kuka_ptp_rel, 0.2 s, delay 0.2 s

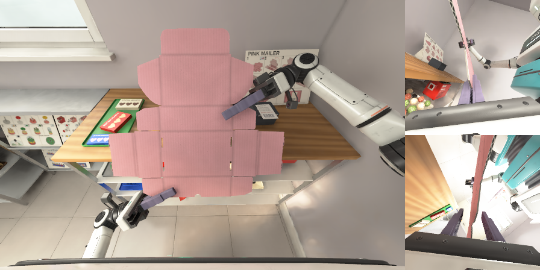R joints 71 39 -60 75 136 -87 149, 468 -69 1093, -34 85 -39, -76 -1 64, 55. L joints -19 5 11 90 120 -92 -70, 311 101 900, 27 -89 37, -82 -1 57, 3. Torso joints 389. Base. Head 0 48. Camera 149 1 1356, 67 0 -74, 0 -100 0

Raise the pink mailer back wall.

R: PTP_REL {A1 0.09, A2 -0.12, A3 -0.05, A4 -0.25, A5 0.00, A6 -0.34, A7 -0.10}
R: GRIP(0.4)
L: PTP_REL {A1 -0.03, A2 -0.02, A3 -0.01, A4 0.06, A5 -0.03, A6 0.03, A7 0.00}
L: GRIP(0.0)
